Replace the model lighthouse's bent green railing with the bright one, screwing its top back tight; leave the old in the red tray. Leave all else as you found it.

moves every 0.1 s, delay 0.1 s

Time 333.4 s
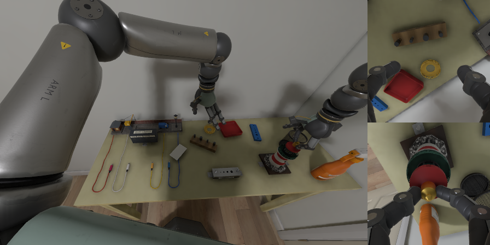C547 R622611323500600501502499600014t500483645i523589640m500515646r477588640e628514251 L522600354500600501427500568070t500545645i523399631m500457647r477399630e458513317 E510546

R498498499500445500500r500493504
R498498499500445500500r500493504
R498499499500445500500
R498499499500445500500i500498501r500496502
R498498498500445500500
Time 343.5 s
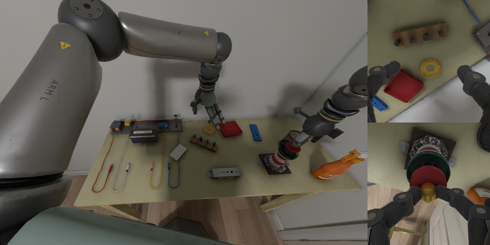C547 R622610323499600501590500543013t500483644i523580644m500514646r477579645e618501253 L522600354500600501427500568070t500545645i523399631m500457647r477399630e458512316 E510546

R499498498
hold
R498499499500500500500
hold
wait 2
R499497498500503499500t500512496m500481492
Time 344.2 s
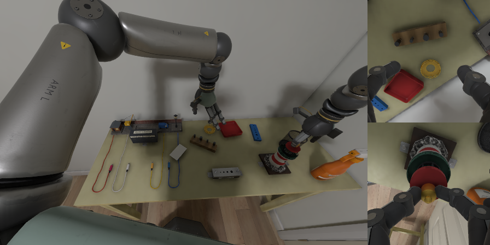C547 R621611324499600501590500544013t500483644i523578645m500514646r477578645e618501254 L522600354500600501427500568070t500545645i523399631m500457647r477399630e458512317 E510546

R500495497500506499500t500503499m500494498
R500495497500506500500t500499500m500501500
R499497498500508500500
R499498498500523500500t500500499
R499499499500540500500t500500499m500500499
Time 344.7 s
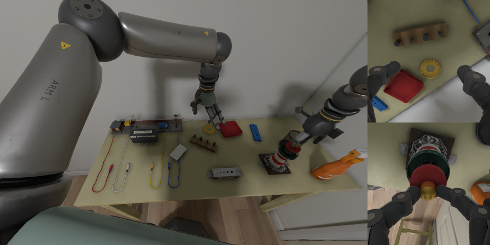C547 R622610323500600500595500531017t500481645i523578645m500516647r477578645e619501253 L522600354500600501427500568070t500545645i523399631m500457647r477399630e458512317 E510546

R499499499500550500500t500497500m500503500
R499499499500553500500t500496500m500504500
R499499499500554499500e510514500
R498499499500555499500t500498500i500510495m500503500r500510495
R498500499500554500500i500514492r500514492
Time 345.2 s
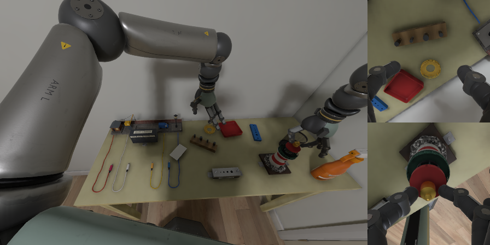C547 R622610323500600501574500433025t500477645i523580644m500520647r477580644e625508252 L522600354500600501427500568070t500545645i523399631m500457647r477399630e458512317 E510546

R498500499500555500500i500517489r500514492
R498499499500554500500i500513491r500512492
R498499499500555499500i500511492r500510493
R498499499500555499500i500507494r500508493e507512502
R498499499501554500500r500506495
